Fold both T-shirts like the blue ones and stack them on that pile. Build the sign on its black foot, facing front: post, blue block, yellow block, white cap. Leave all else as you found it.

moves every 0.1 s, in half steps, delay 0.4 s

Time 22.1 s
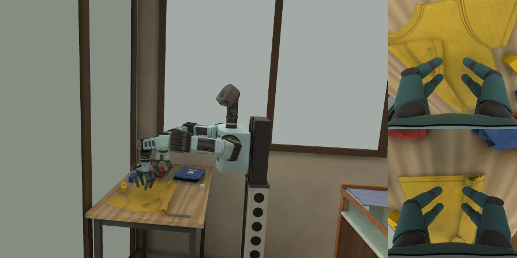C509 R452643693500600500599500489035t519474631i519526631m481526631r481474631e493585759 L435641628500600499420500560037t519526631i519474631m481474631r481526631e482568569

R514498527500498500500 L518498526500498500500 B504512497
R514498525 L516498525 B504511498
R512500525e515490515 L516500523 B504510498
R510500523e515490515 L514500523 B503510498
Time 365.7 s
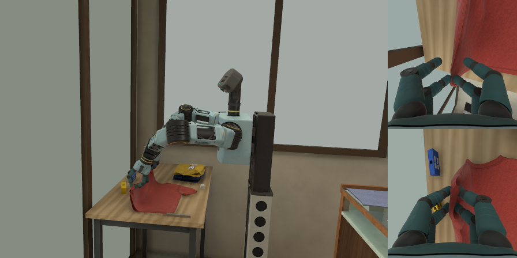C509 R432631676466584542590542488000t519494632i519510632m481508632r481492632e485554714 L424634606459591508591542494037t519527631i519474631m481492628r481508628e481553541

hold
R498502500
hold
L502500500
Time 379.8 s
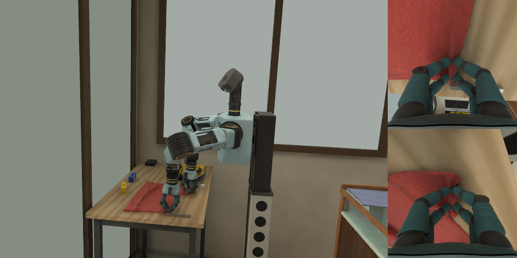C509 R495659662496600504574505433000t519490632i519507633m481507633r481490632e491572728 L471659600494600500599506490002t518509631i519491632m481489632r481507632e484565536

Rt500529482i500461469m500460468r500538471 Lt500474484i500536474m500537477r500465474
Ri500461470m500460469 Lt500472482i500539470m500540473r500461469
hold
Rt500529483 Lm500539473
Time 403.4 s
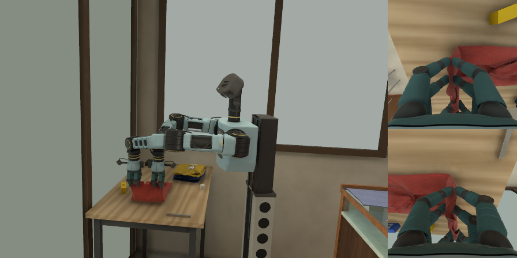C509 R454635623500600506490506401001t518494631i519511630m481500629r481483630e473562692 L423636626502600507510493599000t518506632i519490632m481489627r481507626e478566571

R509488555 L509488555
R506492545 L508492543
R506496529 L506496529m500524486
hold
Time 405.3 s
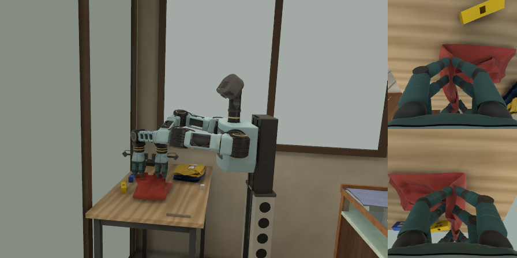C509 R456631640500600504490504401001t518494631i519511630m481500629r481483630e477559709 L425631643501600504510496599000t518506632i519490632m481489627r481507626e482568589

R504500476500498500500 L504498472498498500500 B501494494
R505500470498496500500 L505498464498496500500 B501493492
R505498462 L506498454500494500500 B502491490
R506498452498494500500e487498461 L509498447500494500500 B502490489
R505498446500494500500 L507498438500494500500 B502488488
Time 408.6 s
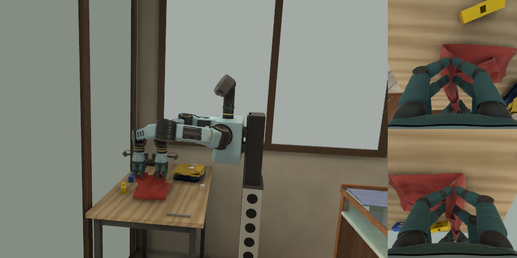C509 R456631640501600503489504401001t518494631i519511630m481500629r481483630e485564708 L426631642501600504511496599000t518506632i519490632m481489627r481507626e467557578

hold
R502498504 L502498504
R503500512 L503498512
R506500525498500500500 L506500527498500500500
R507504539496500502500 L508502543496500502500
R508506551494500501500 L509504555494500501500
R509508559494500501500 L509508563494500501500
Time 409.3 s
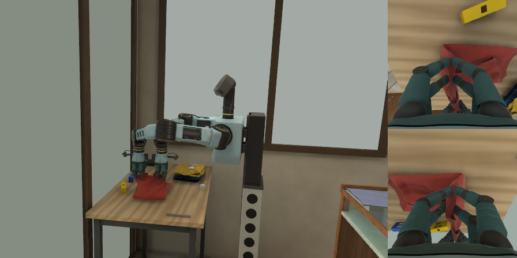C509 R456631639501600503489503401001t518494631i519511630m481500629r481483630e485564708 L426631642501600504511496599000t518506632i519490632m481489627r481507626e467557578

R511510563494500499500 L508510567494500501500
R511512563494500499500 L510512567494500501500
R511516563494502499500 L510514567494500501500
R511518563494502501500e506502569 L510516567494500501500
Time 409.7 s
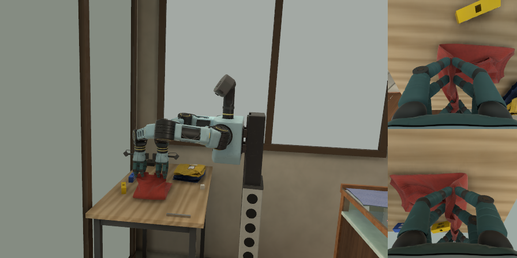C509 R457632645500600501489501401001t518494631i519511630m481500629r481483630e483564717 L426632648501600502511498599000t518506632i519490632m481489627r481507626e464557585

R511518563494502501500e508498565 L510518567494500501500
R511520563494500501500 L510520567494500503500
R511520563494500499500 L510520565494500503500
R509524563494500499500 L511522563494500503500
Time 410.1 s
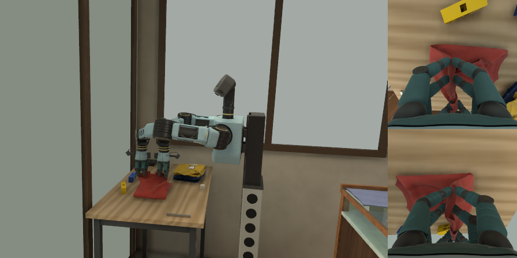C509 R458634654500600498489498401001t518494631i519511630m481500629r481483630e484565728 L427634658500600498511502599000t518506632i519490632m481489627r481507626e462559595

R509526561494500499500 L511526561494500501500
R509530561494500501500 L511530561494500501500
R509532559494500501500 L509532559494500501500
R511536559494500499500 L509534557494500501500
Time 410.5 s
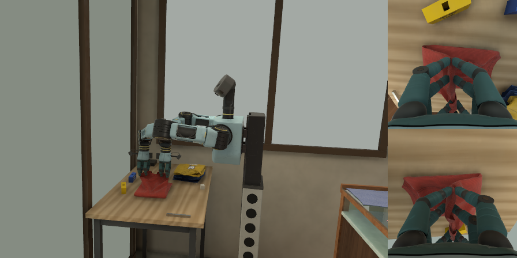C509 R459637664499600494489494401001t518494631i519511630m481500629r481483630e485565738 L428637668499600495511505599000t518506632i519490632m481489627r481507626e461561606

R511536557494500499500 L509534555494500501500
R509538555494500499500 L510538553494500501500
R508540553494500501500 L510538553494500501500
R508540549494500501500e526516544 L510540547494500501500
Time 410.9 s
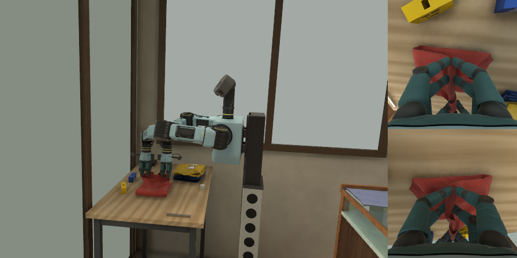C509 R460642673499600491489491401001t518494630i519511630m481500629r481483630e489567748 L429642677499600491511509599000t518506632i519490632m481489627r481507626e461565617

R506538543494500501500e523516536 L508538543
R507532533e520512530 L507532533496500502500
R506526525e514510521 L506526525
R505516514498500502500e509506513 L505516514
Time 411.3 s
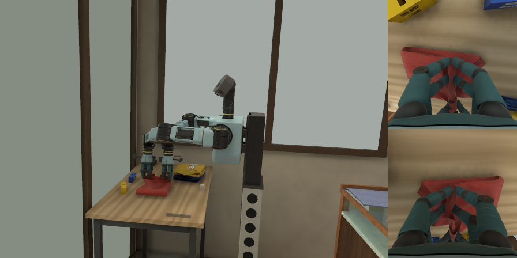C509 R461648682499599487489487401001t518494630i519511630m481500629r481483630e493571756 L430648686499599487511513599000t518505632i519490632m481489627r481507626e464571629

hold
L502502500500500502500
hold
hold
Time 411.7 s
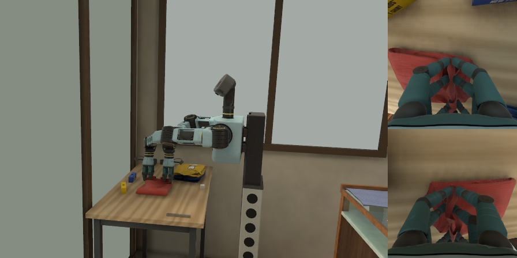C509 R461653687498599485489485402001t518494630i519511630m481500629r481483630e495572759 L431653691499599485511515598000t518505632i519490632m481489627r481507626e468575636

hold
hold
hold
L500498500
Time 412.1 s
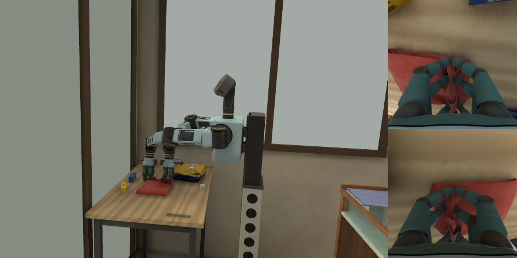C509 R462654688498599484489484402001t518494630i519511630m481500629r481483630e495572760 L431654692498599485511516598000t518505632i519490632m481489627r481507626e468575637

hold
hold
L502500498
hold
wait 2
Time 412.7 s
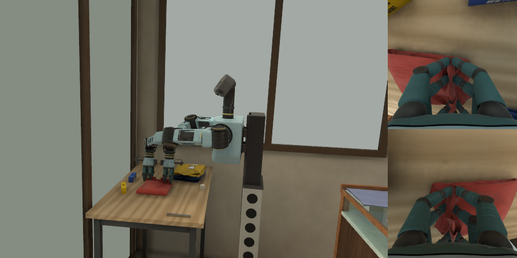C509 R462654688498599484489484402001t518494630i519511630m481500629r481483630e495572760 L431654692498599485511516598000t518505632i519490632m481489627r481507626e468576637

hold
R500500500t500523486i500466477m500471477r500531482 L502498500t500473483i500539472m500523487r500479487
R502500502502500498500t500509493i500480488m500487489r500519491 L502498500502500500500t500488492i500524486m500511495r500491496
R502500504t500487500i500505499m500514500r500498499 L504498502t500512498i500496497m500492502r500512503
R501500506t500476501i500520501m500530502r500485502 L504500502t500521500i500479499m500480504r500524505
R501500506504500500500t500474501i500525501m500533502r500482502 L504500504504500500500t500527500i500475500m500477504r500526504
R501500506504500500500t500483500i500519501m500524501 L504500504t500519500i500480501m500484502r500518502
R501500506t500494500i500508500m500510500r500494500 L504500504t500508500i500491500m500493501r500508501
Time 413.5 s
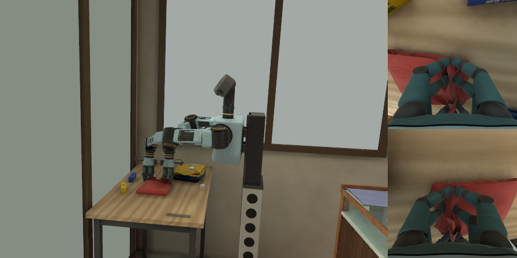C509 R462654688498599485489485402003t518491629i519510629m481503628r481484629e495572760 L431654692498599485511515598001t518508631i519491631m481488627r481509627e468576637

R502500504504500498500m500502500 L504498504504500500500i500498500m500499500r500502500
R503498508t500501500 L503498506
R503498510504500500500t500501500 L503498508504500498500
R505498516504500500500 L505498514504500498500
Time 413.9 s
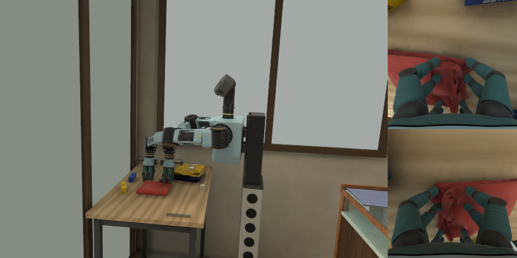C509 R462654689499599486489486402049t518467631i519532631m481533631r481468631e495572760 L431654693498599487511514598049t518533631i519468631m481468631r481532631e469576637

R504498520506500501500 L506498519506500499500
R504496522508500499500 L506496523508502499500
R504494522508500499500 L506494521508502501500
R505488516 L505488516
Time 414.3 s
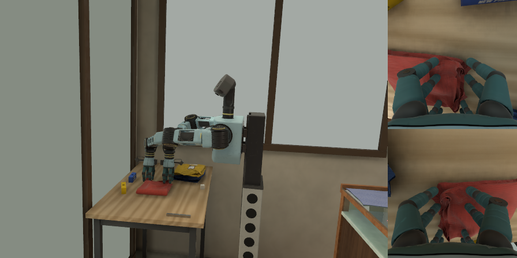C509 R462654691499599488489488401048t518468631i519532631m481533631r481468631e496572760 L431654695499599488511512599049t518533631i519468631m481468631r481532631e469576638

R505482510 L503480510504500500500
R504476504 L504476504
R502476502 L504476500
R500480500 L502478498
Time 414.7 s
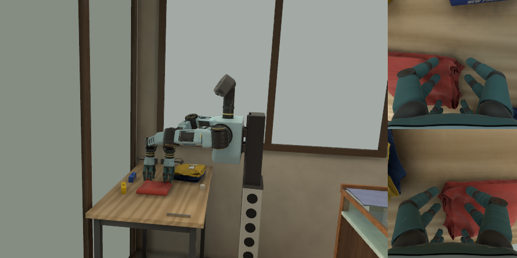C509 R462653695499600492489492401048t518468631i519532631m481533631r481468631e497571762 L432653699499600492512508599049t518533631i519468631m481468631r481532631e470577640

R500484498 L502484498
L502488498
R502494498
hold
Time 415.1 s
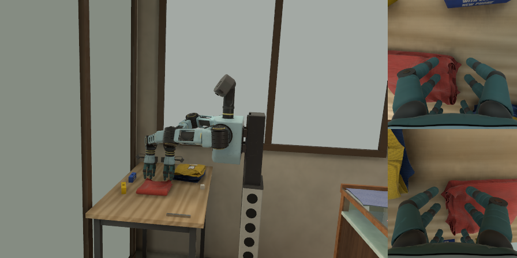C509 R462650696499600492489492401048t518468631i519532631m481533631r481468631e497569763 L432650700499600493511507599049t518533631i519468631m481468631r481532631e469575639

hold
hold
R502502498502502500500t500499500i500501500r500499500 L502502496500496500500i500499500m500499500r500501500
R502506498502504500500 L502508496502492500500
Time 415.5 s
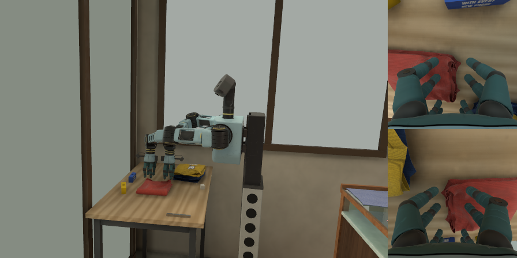C509 R462649695499600492489492401048t518468631i519532631m481533631r481468631e497569763 L432649700499600493511507599049t518533631i519468631m481468631r481532631e469574639

R502514498502506500500 L504514494502486500500
R502518500502508500500 L504518494502482500500
R500522500504510500500 L504520494502480500500
R500522500504510500500 L504522494502478500500
R500518498504510500500 L504518494502482500500
R502512498502508500500 L504514494502486500500
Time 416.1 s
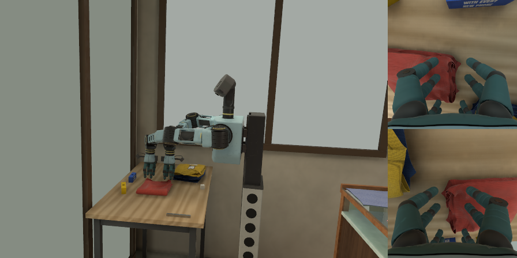C509 R462650696499600493487493401049t518467631i519533631m481533631r481467631e497569762 L432650700499600493507507600049t518533631i519467631m481467631r481533631e469575639

R502508498 L504506496502492500500
hold
hold
hold
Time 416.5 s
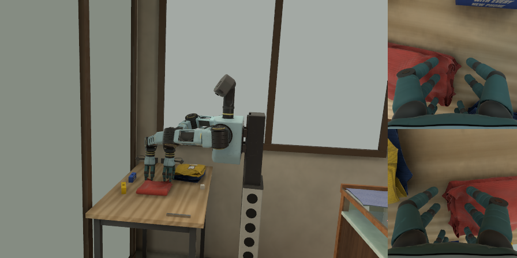C509 R462653696499600495482495402049t518467631i519533631m481533631r481467631e496571761 L432653699500600494496506600049t518533631i519467631m481467631r481533631e469577638

hold
R502506498 L502508496
R502520498 L502522496
R502530498 L502532496
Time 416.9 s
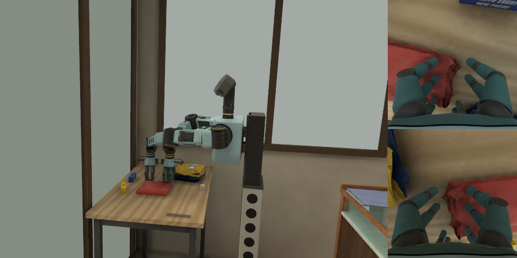C509 R462654696499600495480495402049t518467631i519533631m481533631r481467631e496571761 L432654699500600495494505600049t518533631i519467631m481467631r481533631e469577638

R502532498 L502532498
R500526498 L502526498
R500518498m500501500 L502518496
R502510498
R502506500 L502508498
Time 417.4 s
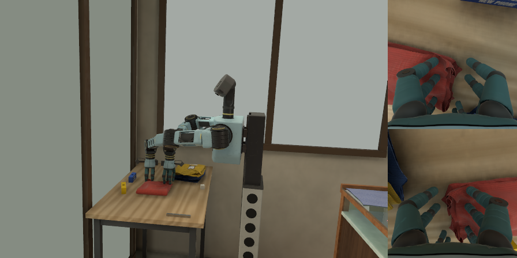C509 R462658696499600495480495402049t518467631i519533631m481533631r481467631e496573761 L432658699500600495494505600049t518533631i519467631m481467631r481533631e470579639

R500504500i500501501 L502506498
Rm500501501
Ri500501501
hold
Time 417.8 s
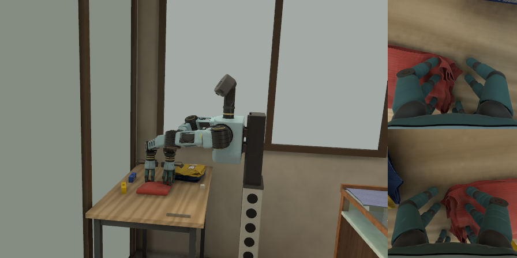C509 R462659696498600494480494402049t518467631i519532630m481532630r481467631e496574761 L432659699500600494494506600049t518533631i519467631m481467631r481533631e471580640

Rm500502501
Ri500502501
Rm500502501
Li500499501m500499501
Rt500505500i500495500m500496500r500505500 Lt500495500i500505501m500504501r500495501
R500504496500500500500m500495500 L502504496500500500500i500505500r500495500
R501504494t500505500i500495500r500505500 L503504494t500495500i500505500m500505500r500495500
R501504494498500500500t500505500i500495500m500495500r500505500 L503506494498500500500t500494500i500505500m500505500r500494500
R501504494498500500500t500505500i500495500m500495500r500505500 L503504494498500500500t500494500i500505500m500505500r500495500
R501502494498500500500t500505500i500495500r500505500 L503504494496500500500t500494500i500505500r500495500
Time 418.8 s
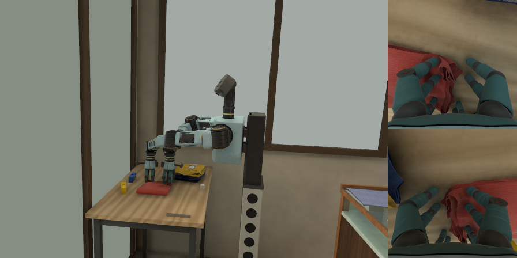C509 R462659696498600494480494402046t518469631i519532631m481532631r481469631e496574761 L432659699500600494494506600046t518530631i519468631m481468631r481531631e471580640

R501502494496500500500t500505500i500495500m500496500r500505500 L503504492t500494500i500505500m500504501r500495500
R501504494t500505500i500495500m500496500r500505500 L503504492496500500500t500494500i500505500m500504501r500495500
R501504494496500500500t500505500i500495500m500496500r500505500 L503504492t500494500i500505500m500504500r500495500
R501504494496500502500t500505500i500500501m500496500r500505500 L503504492496500500500t500494500i500505500m500505500r500495500
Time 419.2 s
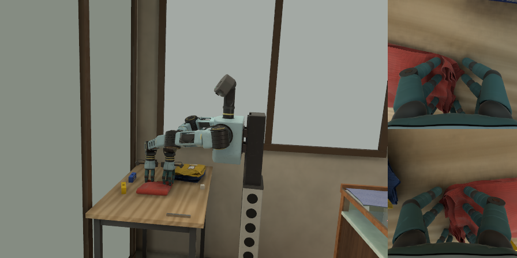C509 R462659694498600492481492402035t518475631i519527631m481527631r481475631e496574761 L432659698500600492494508599035t518523631i519472631m481472631r481525631e471580641

R501504494t500505500i500501500m500501500r500505500 L501504492496498500500t500494500i500505500m500505500r500495500
R501504494496500502500t500505500r500505500 L503504492496498500500t500494500i500505500r500495500
R501504492t500505500r500505500 L503504492496500500500t500494500i500506500m500504500r500495500
R499502492496500500500t500505500r500505500 L503504492496500500500t500494500i500506500m500505500r500495500
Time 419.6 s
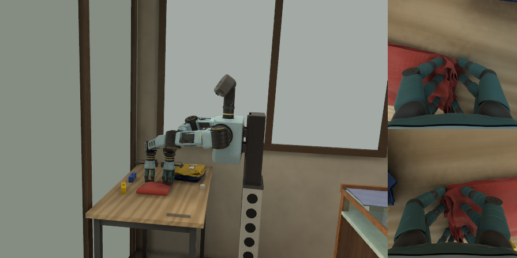C509 R462659693498599490481490402025t518481631i519523631m481524631r481480631e497575761 L433659697501599489494511599024t518516631i519476631m481476631r481520631e472580641

R499502490496500500500t500505500r500505500 L503504490496500500500t500494500i500506500r500495500
R499504490496500500500t500505500r500505500 L503504490496500500500t500494500i500506500m500504501r500494500
R501504490496500502500t500505500r500505500 L503504490496500500500t500494499i500506499m500504500r500494499
R501502490496500502500t500505500r500505500 L503504490496500500500i500507499m500505500r500494499
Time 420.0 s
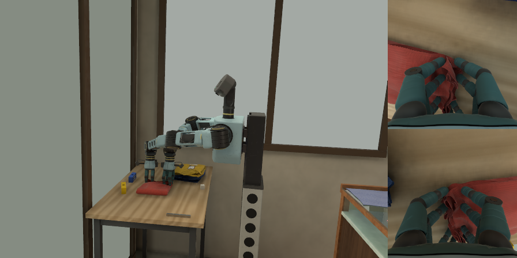C509 R462659693497599488481487403020t518487631i519524631m481524630r481485631e497575762 L433659696501599487494513599012t518509632i519480631m481479631r481514631e472581642

R501502492496500502500t500505500r500505500 Li500507499m500505500r500494500
Rt500506500r500505500 L503504492498500500500t500498499i500502499m500505500
R501502494t500505500r500505500 Lm500505500r500494500
R500504496r500505500 Lm500506500r500493499
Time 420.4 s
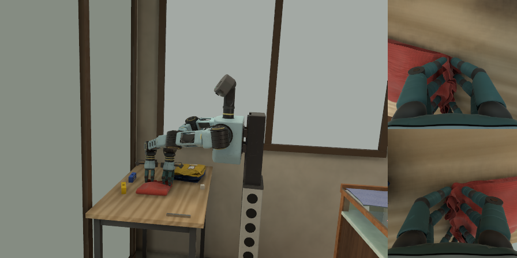C509 R461659692497599485481485403015t518493631i519524631m481524630r481491631e497576762 L433659695501599484494516599004t518503632i519484632m481483631r481509631e473581643

Rt500504498i500495499m500496500r500505498 Lt500495498i500507498m500506498r500493497
Rt500513492i500479493m500480494r500519489 Lt500486492i500522490m500520490r500478487
Rt500521486i500465485m500467486r500530478 Lt500477486i500535480m500533480r500467476
Rt500522484i500463481m500464481r500532474 Lt500475482i500539474m500537475r500463470
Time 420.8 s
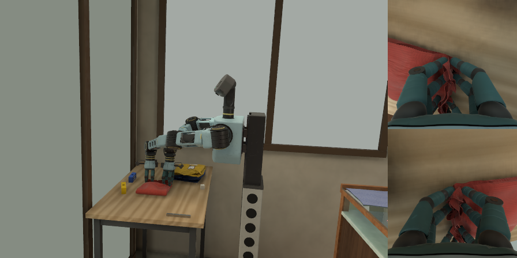C509 R461659691496599484481483403010t518498632i519525631m481524630r481495631e497576762 L433659694501598483494517598004t518503632i519484632m481485632r481506633e473581643

Li500538475
Lt500475483r500464471
hold
hold
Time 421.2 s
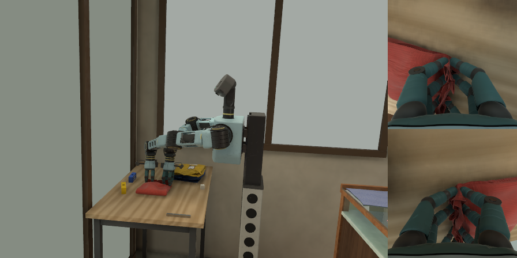C509 R461659691496599483481483403001t518502629i519519630m481519629r481501629e497576762 L433659694502598483494518598000t518501631i519486631m481487631r481504632e473581643

hold
Ri500466481
hold
R500502498
R500496496 L500496496502500502500
R500486496502502498500 L501488494
R501472492502502496500 L499474490504502504500
R499460490504500496500 L499462488506502504500
R499452486506500497500 L501452486508502505500
R501450484506500497500 L501448484508502503500
R501448484508500497500 L501446484508504501500
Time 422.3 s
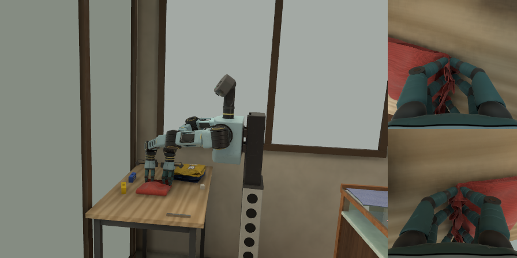C509 R461658691497599484480483403001t518503629i519519630m481519629r481501629e497576762 L433658694501599483494517598000t518501631i519486631m481487631r481504632e471579641

R501448484508498497500 L501448484510504499500
R499452484510498499500 L501452484510504499500
R499454484508498499500 L501454484508504499500
R499464486508498499500 L501462484506504499500
